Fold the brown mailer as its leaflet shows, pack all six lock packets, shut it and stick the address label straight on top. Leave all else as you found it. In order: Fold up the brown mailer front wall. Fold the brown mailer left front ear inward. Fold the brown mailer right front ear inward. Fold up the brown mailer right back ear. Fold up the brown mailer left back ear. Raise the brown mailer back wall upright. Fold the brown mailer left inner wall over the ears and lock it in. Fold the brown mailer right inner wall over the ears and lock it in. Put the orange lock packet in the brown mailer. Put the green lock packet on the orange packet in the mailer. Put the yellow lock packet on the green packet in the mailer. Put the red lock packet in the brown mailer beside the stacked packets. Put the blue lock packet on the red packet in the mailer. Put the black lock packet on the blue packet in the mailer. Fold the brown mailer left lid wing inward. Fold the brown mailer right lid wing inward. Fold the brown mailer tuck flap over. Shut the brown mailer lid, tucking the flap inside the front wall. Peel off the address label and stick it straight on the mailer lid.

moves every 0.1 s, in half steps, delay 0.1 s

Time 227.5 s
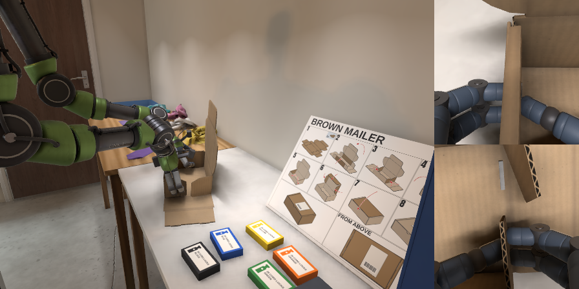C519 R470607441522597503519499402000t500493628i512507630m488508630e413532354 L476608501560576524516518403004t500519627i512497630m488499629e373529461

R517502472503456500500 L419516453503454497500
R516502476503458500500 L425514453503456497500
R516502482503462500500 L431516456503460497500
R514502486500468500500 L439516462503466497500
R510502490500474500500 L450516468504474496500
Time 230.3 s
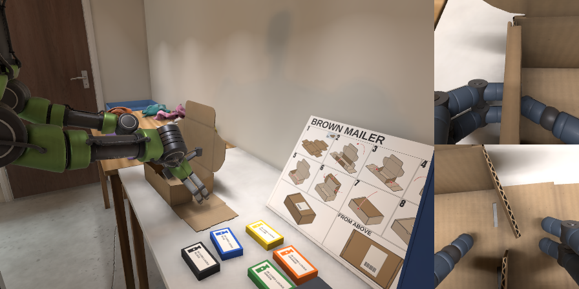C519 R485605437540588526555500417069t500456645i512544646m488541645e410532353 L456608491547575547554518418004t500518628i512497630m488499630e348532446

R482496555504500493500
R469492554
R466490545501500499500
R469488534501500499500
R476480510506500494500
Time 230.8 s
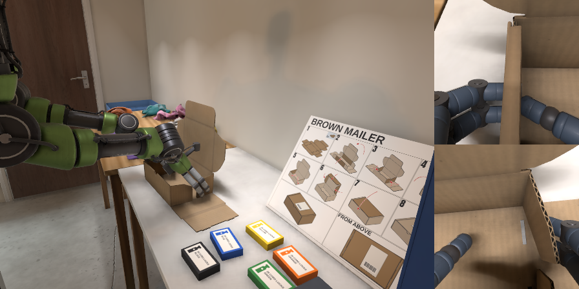C519 R483604447544585529555500416072t500455645i512544647m488544646e413532355 L456608491547575547554518418004t500518628i512497630m488499630e348532446

R482468482510500487500
R489450449513506479500
R489436426517510475500
R473420419514508477500
R459414422511502486500
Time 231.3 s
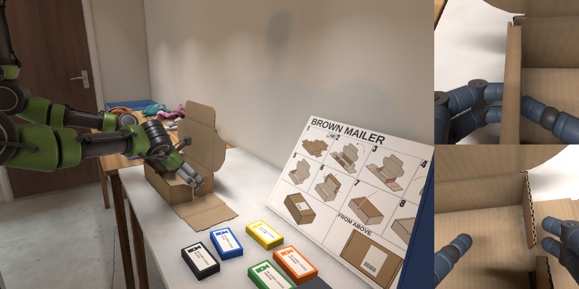C519 R480597443552579533553500415072t500455645i512544647m488544646e406531347 L456608491547575547554518418004t500518628i512497630m488499630e348532446

R480440421511488494500
R514476415517476500500
R544506411525464503500
R555516408531458506500 L490518493508502489500
R558516408534454506500 L490516493
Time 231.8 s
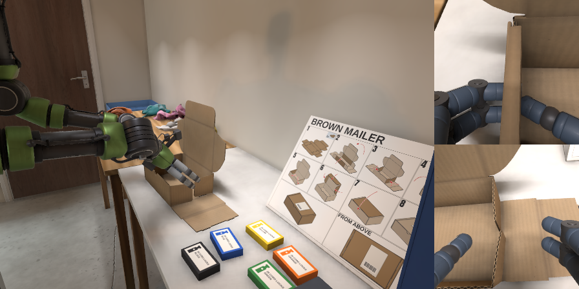C519 R479588427552573544560506420072t500455645i512544647m488544646e391528341 L456608491547575547554518418004t500518628i512497630m488499630e348532446

R554516392531456497500 L490516493504502487500
R542520370523464480500 L490516493500500483500
R525522350514472463500 L490516493494502480500
R507522337508480449500 L489516494491502477500
R494530364501490451500 L490516496489502477500
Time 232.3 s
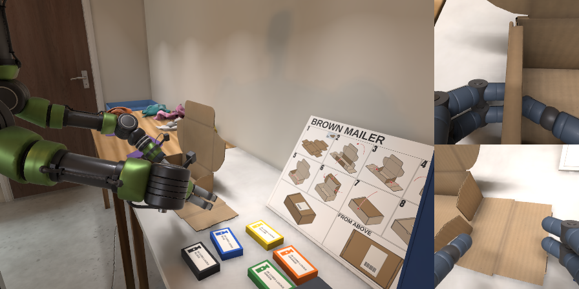C519 R489591405541559570580514441072t500455645i512544647m488544646e399531357 L456608491549575544555513417004t500518628i512497630m488499630e347532446

R493546417494500463500 L490516496489502477500
R494552466491504480500 L490516496493502479500
R496540493492504492500 L492516494496502482500
L492516494500502483500
hold
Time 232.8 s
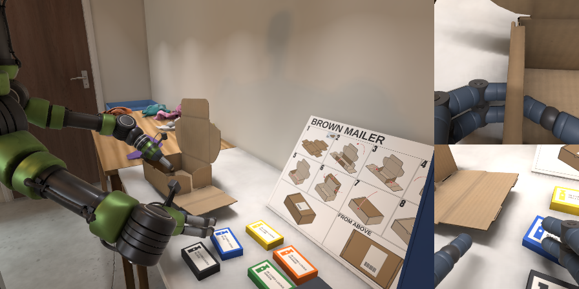C519 R488598389551548571583495444072t500455645i512544647m488544646e401531361 L456609491554576537556501417004t500519628i512497630m488499630e348532446

hold
hold
hold
L493516493503502486500
L493516493500500483500
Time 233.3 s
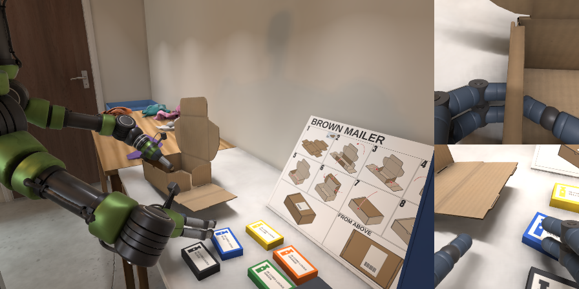C519 R488599388552549570582494443072t500455645i512544647m488544646e400531362 L456609491555576535555498417004t500519628i512497630m488499630e348532446

L493516493496500482500
L493516493494500480500
hold
hold
L494514492
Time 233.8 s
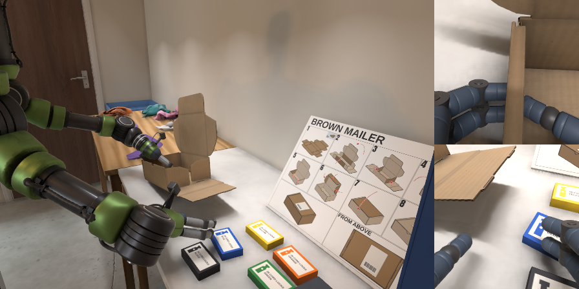C519 R488599389552549570582494444072t500455645i512544647m488544646e400531362 L456609491558576530556490417004t500519628i512497630m488499630e349532446

hold
hold
R513500518
R525500537500502500500
R537500551 L496514493508500489500
R538498555 L496514493511500492500
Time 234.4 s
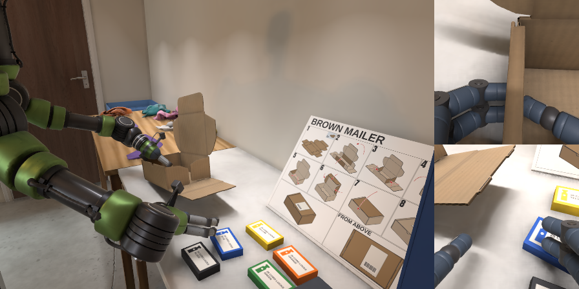C519 R490599392552549570582494443072t500455645i512544647m488544646e401531361 L456609491558576530555490417004t500519628i512497630m488499630e349532446

R530486544506500506500 L497514492517500494500
R517474531510500510500 L496514490523500500500
R504462521516502516500 L497514489531502506500
R494458523518504518500 L497514489537502508500
R487454530518506521500 L497516489538502510500
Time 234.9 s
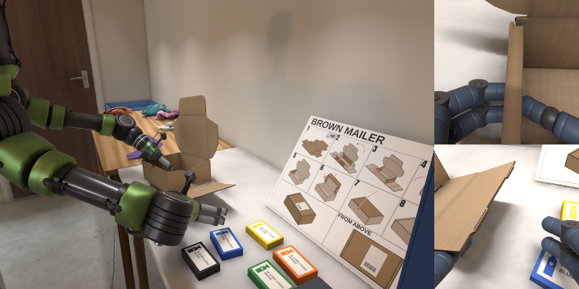C519 R495595399550549572582501442072t500455645i512544647m488544646e404531358 L456609491554576536555500417004t500519628i512497630m488499629e348532446

R480452537517508523500 L497518489537500508500
R475456548516508524500 L497520489534500506500
R472460557516506524500 L497520492531500503500
R470470567516502524500t500500501 L496520493527502501500
R470478572517496525500 L494522494524502499500
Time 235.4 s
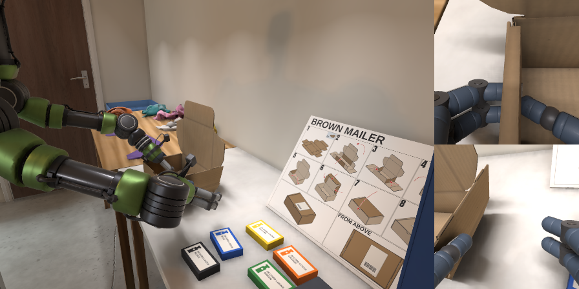C519 R491587407546548575577520440072t500455645i512544647m488544646e400531358 L456608491546574548553520418004t500519628i512497630m488500629e347532446

R472488574516496524500
R473496569514498523500
R480500551510500516500t500499500
hold
hold
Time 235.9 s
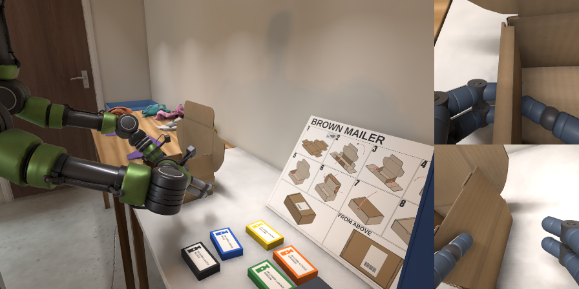C519 R485585420538547579574536443071t500456646i512544647m488544646e399531355 L456608491545573551552525418004t500519628i512496631m488500629e347532447

Rt500499499
R500500503
Rt500498499
hold
hold
R493502518497506508500t500498500
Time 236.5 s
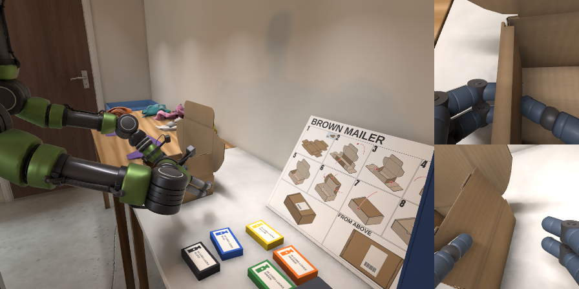C519 R485585421538547580574537443071t500455645i512544647m488544646e399531355 L456608491544573552552526419004t500519628i512496631m488500629e347532447

R486506534496514516500
R482512550490518518500
R483518557483520514500
R486526559476518510500t500498501
R490532561472516503500
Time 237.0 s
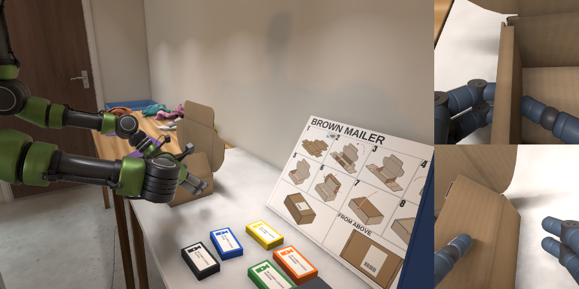C519 R483587428540555573565539435072t500455645i512544647m488544646e397530352 L456608491544573552553526419004t500518628i512496631m488500629e347532447

R493540558469514500500
R497544554467512493500
R501542544465512490500
R507540533465512487500
R511534523466512486500t500501500
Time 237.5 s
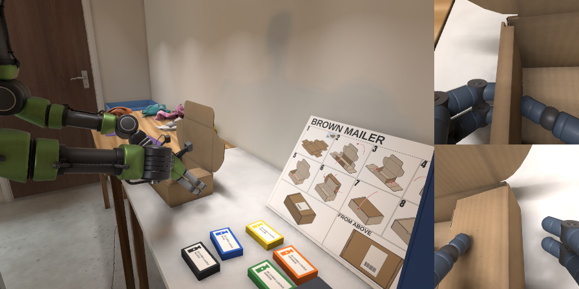C519 R482595437547568556559523422074t500453646i512544647m488544646e400530347 L456608491544573553553526419004t500518628i512496631m488500629e347532447

R514530514470512484500
R510522507t500502500
hold
R504506501494502497500t500503500
hold
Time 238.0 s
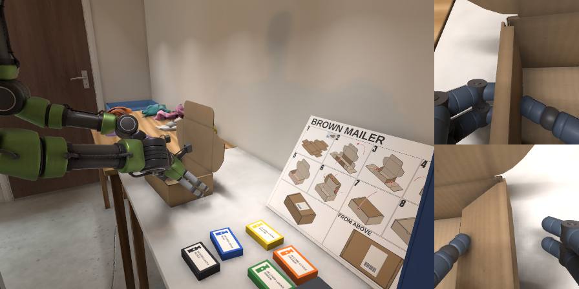C519 R484600439556572542555506417074t500453646i512544647m488544646e403531346 L456608491544573553553526419004t500518628i512496631m488500629e347532447

hold
Rt500503500
R504504504499500499500t500501500i500496495m500496495
R511512511492500494500t500500499i500495494m500495493
R520520520484500490500t500499500i500495493m500495493
R518522518480500486500i500496493m500496493
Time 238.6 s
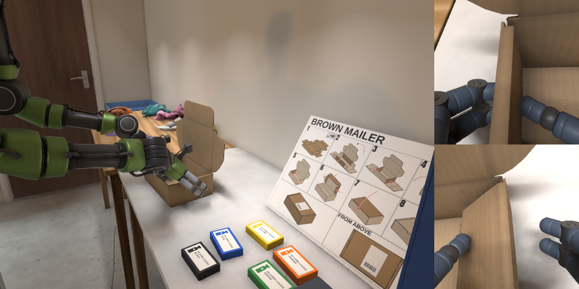C519 R484600439556572541555504417069t500453645i512540643m488540642e404531347 L456608491544573553553527420004t500518628i512496631m488500629e347532447

R511516514480500486500i500496493m500496493
R506512506482500487500i500496493m500496493
R503508503483500489500t500501500i500496494m500496495
R503508500483500489500i500495496m500495497
R500506500484500490500i500495498m500495499
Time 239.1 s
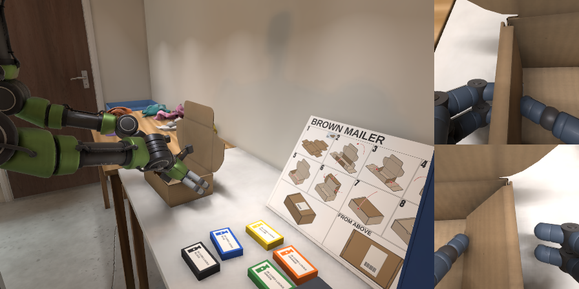C519 R487603441562571532555489417064t500452645i512533633m488533632e408531349 L456608491544572553553527420004t500518628i512496631m488500629e347532447

R501504499483500492500i500496499
R500504500483500492500i500495500m500495500
R503502500483500489500i500495500m500495500
R501502501483500489500i500495500m500495500 L493524496507504493500
R503502500484500490500i500495500m500495500
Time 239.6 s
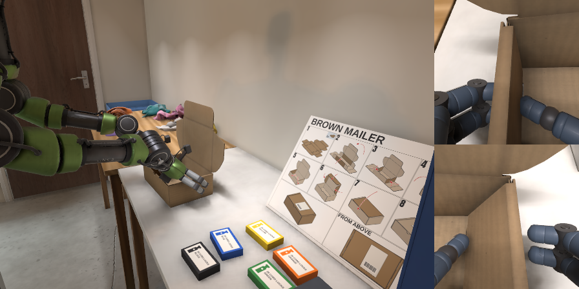C519 R487604441567570525554477419057t500452645i512526631m488526631e409532350 L456608491544572553553527420004t500518628i512496631m488500629e347532447

R503502500486500492500i500495500m500495500
R503502500489500492500i500495500m500495500
R501502499489500492500i500495500m500495500
R500502500490500493500i500495500m500495500
R500502500492500494500i500495500m500495500
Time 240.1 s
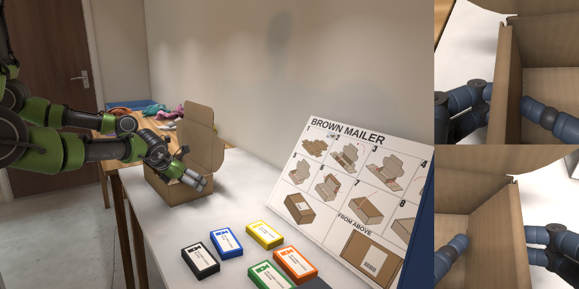C519 R488604441571568519552467421050t500452645i512519631m488519631e410532350 L456608491544572554553527420004t500518627i512496631m488499629e347532447

R501502501493500496500i500495500m500495500
R500504500494500497500i500499500m500495500
Ri500501500m500495500
R501508499m500495500
Rm500495499
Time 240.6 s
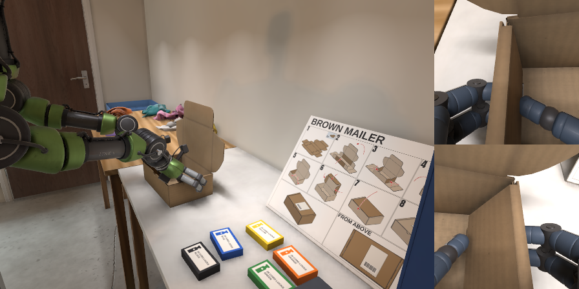C519 R487604440573566516551462423045t500452645i512516631m488512631e411532351 L456608490544572554554527420004t500518627i512495631m488499629e347532447

R503512497m500497499
Rt500512500i500494497m500496497
R504514496t500524498i500489495m500491495
R504516496t500532494i500486493m500488492
R504512496t500524495m500488493
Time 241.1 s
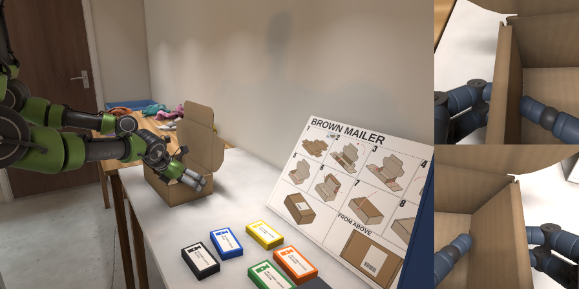C519 R488604440573566516551462423035t500459645i512514630m488508630e411532351 L456608490544572554554527420004t500518627i512495631m488499629e347532447

R504512496t500522495i500486494m500487493
R503510497t500517495i500487494
R500510497t500513495m500489495
R499510499t500508495i500490496m500491496
R497510500504500504500t500508495
